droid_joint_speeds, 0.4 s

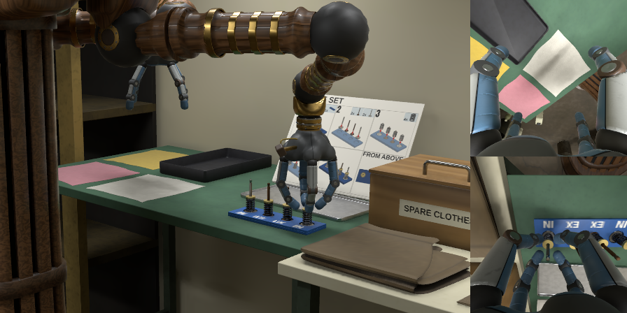R joints 78 94 -110 126 81 -72 4, 502 -410 907, 0 0 -100, 71 70 -1, 36, tips 0 -28 179, 27 0 179, 0 28 179, -28 0 179. L joints -60 92 82 119 -95 -96 31, 587 199 1094, 0 0 -100, 0 -100 0, 195, tips 0 110 179, 110 0 179, 0 -110 179, -110 0 179. Torso joints 336. Base. Camera -951 -1441 1377, 74 64 -20, 66 -75 0

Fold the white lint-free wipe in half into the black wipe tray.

[0.02, 0.04, 0.07, 0.03, 0.07, -0.03, -0.01, 0.71, 0.000, -0.033, 0.001, 0.030, 0.000, 0.000, 0.000, 0.029, 0.000, -0.030, 0.000, 0.000, 0.00, 0.00, 0.00, 0.00, 0.00, 0.00, 0.00, 0.00, 0.000, 0.000, 0.000, 0.000, 0.000, 0.000, 0.000, 0.000, 0.000, 0.000, 0.000, 0.000, 0.000, 0.000, 0.000, 0.000]
